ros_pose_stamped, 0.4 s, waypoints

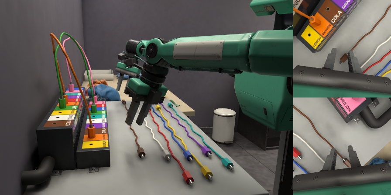R 642 -304 89, 33 12 -94, 84 -49 23, 29. L 643 191 99, 34 -14 -93, -83 -51 -23, 29. Base. Camera 727 880 335, -16 -96 -23, -99 17 0
right_pose: {position: {x: 0.6420, y: -0.3042, z: 0.0888}, orientation: {x: 0.844, y: 0.506, z: 0.174, w: 0.032}}
right_gripper: {position: 0.0295}
left_pose: {position: {x: 0.6428, y: 0.1908, z: 0.0992}, orientation: {x: -0.849, y: 0.493, z: -0.188, w: 0.024}}
left_gripper: {position: 0.0295}
base: {forward: 0.0000, left: 0.0000, turn_left: 0.000}

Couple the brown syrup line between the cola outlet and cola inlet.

right_pose: {position: {x: 0.6364, y: -0.3451, z: 0.0720}, orientation: {x: 0.785, y: 0.611, z: -0.001, w: 0.105}}
left_pose: {position: {x: 0.6337, y: 0.2041, z: 0.0717}, orientation: {x: -0.792, y: 0.603, z: -0.011, w: 0.100}}
